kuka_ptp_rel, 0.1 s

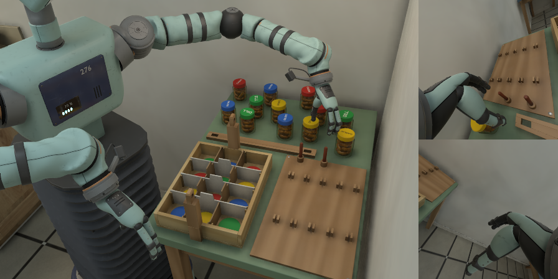R joints 96 68 -85 118 -141 80 -123, 508 -169 1038, -1 0 -100, 100 0 -1, 81, tips 13 -10 103, 18 89 104, 3 90 105. L joints 53 78 -51 70 126 -59 -9, 563 453 951, -5 -10 -99, -93 37 1, 62, tips 13 -2 104, 18 -76 105, 3 -77 105. Torso joints 267. Base. Camera 949 -384 1624, -56 55 -62, 75 66 -9

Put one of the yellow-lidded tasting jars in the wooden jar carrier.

L: PTP_REL {A1 1.52, A2 -2.29, A3 -0.51, A4 -5.26, A5 -2.50, A6 0.64, A7 0.21}
L: GRIP(61.7)
